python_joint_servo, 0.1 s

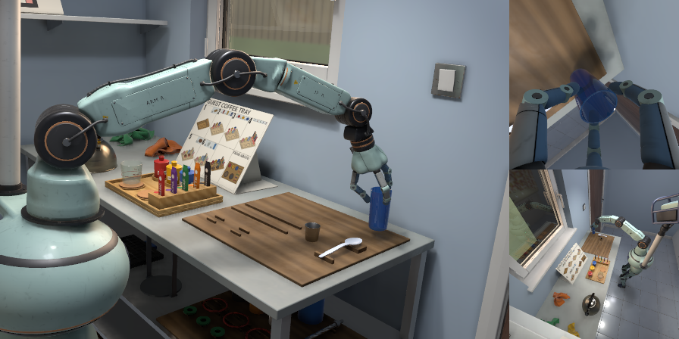R joints 20 59 49 -4 44 42, 730 -282 131, 36 -21 -91, 44 -82 36, 51, tips 0 -33 146, 29 16 146, -30 17 146. Torso joints 319. Base. Camera -398 -1020 560, 64 71 -28, 75 -66 5
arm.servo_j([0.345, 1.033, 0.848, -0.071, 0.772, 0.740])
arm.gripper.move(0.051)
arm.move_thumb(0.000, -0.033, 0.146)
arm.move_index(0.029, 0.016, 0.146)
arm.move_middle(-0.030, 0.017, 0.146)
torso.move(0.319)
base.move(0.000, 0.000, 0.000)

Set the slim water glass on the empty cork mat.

arm.servo_j([0.308, 0.899, 1.034, -0.110, 0.725, 0.816])
arm.gripper.move(0.037)
arm.move_thumb(0.000, -0.020, 0.142)
arm.move_index(0.014, 0.008, 0.141)
arm.move_middle(-0.013, 0.007, 0.140)
